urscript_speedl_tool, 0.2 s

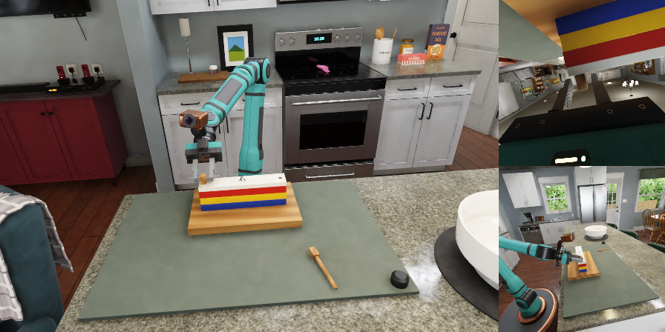R -160 473 810, 5 37 -93, 100 0 6, 35. Base. Camera 610, -3 48 88, 100 5 0

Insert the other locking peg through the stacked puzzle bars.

speedl(in_tool([-0.035, -0.005, -0.012, 0.00, 0.00, 0.00]), a=5)
rq_move(174)
set_base([0.000, 0.000, 0.00])
